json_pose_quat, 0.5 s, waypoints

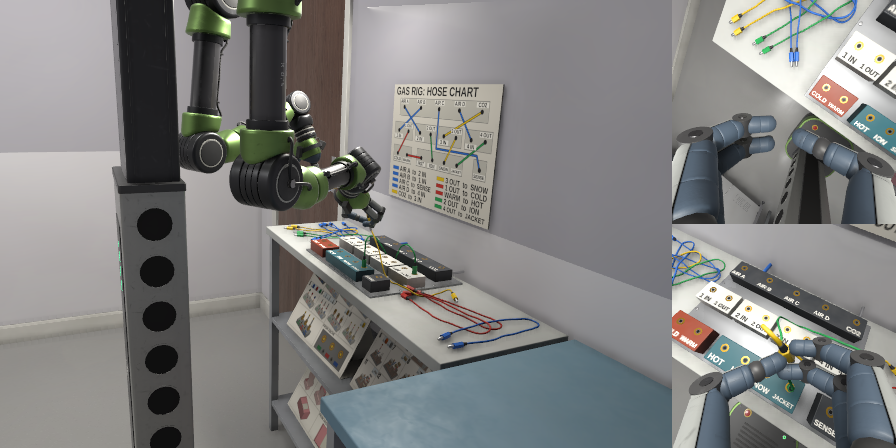R 449 83 997, 61 30 -73, 54 -83 12, 0, tips 0 -6 128, 12 13 131, -12 0 127. L 356 339 1062, 0 30 -95, 46 -85 -27, 16, tips 0 17 129, 12 -16 131, -12 -16 131. Base. Camera -215 -1118 1334, 41 88 -24, 91 -42 3
{"right": {"position": [0.449, 0.083, 0.997], "rotation": [0.051, -0.885, -0.287, -0.364], "gripper": 0.000, "thumb": [0.000, -0.006, 0.128], "index": [0.012, 0.013, 0.131], "middle": [-0.012, 0.000, 0.127]}, "left": {"position": [0.356, 0.339, 1.062], "rotation": [0.148, -0.960, -0.235, -0.039], "gripper": 0.016, "thumb": [0.000, 0.017, 0.129], "index": [0.012, -0.016, 0.131], "middle": [-0.012, -0.016, 0.131]}, "base": [0.000, 0.000, 0.000]}

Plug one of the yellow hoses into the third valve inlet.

{"right": {"position": [0.488, 0.087, 0.931], "rotation": [0.173, -0.910, -0.169, -0.336], "thumb": [0.000, 0.010, 0.115], "index": [0.012, -0.006, 0.120], "middle": [-0.012, -0.007, 0.122]}, "left": {"rotation": [0.145, -0.960, -0.235, -0.039], "gripper": 0.017, "index": [0.012, -0.016, 0.130], "middle": [-0.012, -0.016, 0.130]}}
